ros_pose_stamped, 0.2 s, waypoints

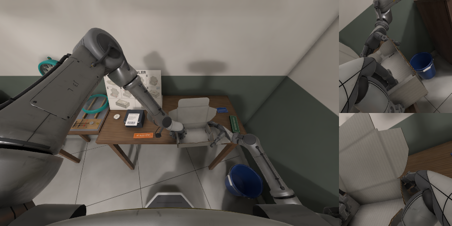R 515 -247 835, -3 88 -47, 100 3 0, 104, tips 6 -29 125, 25 131 123, 7 131 124, -11 130 120. L 492 -54 831, 0 -6 -100, -6 100 -6, 18, tips 16 -35 133, 24 -69 134, 6 -70 134, -12 -70 131. Base. Head 0 49. Camera 133 -2 1478, 66 0 -75, 0 -100 0
right_pose: {position: {x: 0.5146, y: -0.2469, z: 0.8352}, orientation: {x: -0.597, y: -0.616, z: -0.357, w: 0.370}}
right_gripper: {position: 0.1037}
right_thumb: {thumb_x: 0.0065, thumb_y: -0.0288, thumb_z: 0.1247}
right_index: {index_x: 0.0250, index_y: 0.1307, index_z: 0.1229}
right_middle: {middle_x: 0.0066, middle_y: 0.1309, middle_z: 0.1237}
right_ring: {ring_x: -0.0114, ring_y: 0.1300, ring_z: 0.1201}
left_pose: {position: {x: 0.4919, y: -0.0543, z: 0.8314}, orientation: {x: -0.032, y: 0.999, z: -0.032, w: 0.000}}
left_gripper: {position: 0.0183}
left_thumb: {thumb_x: 0.0161, thumb_y: -0.0350, thumb_z: 0.1329}
left_index: {index_x: 0.0244, index_y: -0.0692, index_z: 0.1344}
left_middle: {middle_x: 0.0060, middle_y: -0.0697, middle_z: 0.1340}
left_ring: {ring_x: -0.0115, ring_y: -0.0699, ring_z: 0.1310}
base: {forward: 0.0000, left: 0.0000, turn_left: 0.000}
head: {pan: 0.000, tilt: 0.850}

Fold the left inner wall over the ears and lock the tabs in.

right_pose: {position: {x: 0.5147, y: -0.2462, z: 0.8349}, orientation: {x: -0.597, y: -0.616, z: -0.357, w: 0.369}}
right_thumb: {thumb_x: 0.0069, thumb_y: -0.0271, thumb_z: 0.1253}
right_index: {index_x: 0.0250, index_y: 0.1275, index_z: 0.1246}
right_middle: {middle_x: 0.0066, middle_y: 0.1307, middle_z: 0.1238}
right_ring: {ring_x: -0.0113, ring_y: 0.1301, ring_z: 0.1200}
left_pose: {position: {x: 0.4949, y: -0.0533, z: 0.8315}, orientation: {x: -0.045, y: 0.998, z: -0.036, w: 0.000}}
left_gripper: {position: 0.0029}
left_thumb: {thumb_x: 0.0161, thumb_y: -0.0490, thumb_z: 0.1288}
left_index: {index_x: 0.0235, index_y: -0.0612, index_z: 0.1324}
left_middle: {middle_x: 0.0060, middle_y: -0.0667, middle_z: 0.1330}
left_ring: {ring_x: -0.0115, ring_y: -0.0686, ring_z: 0.1302}
base: {forward: 0.0000, left: -0.0001, turn_left: 0.000}
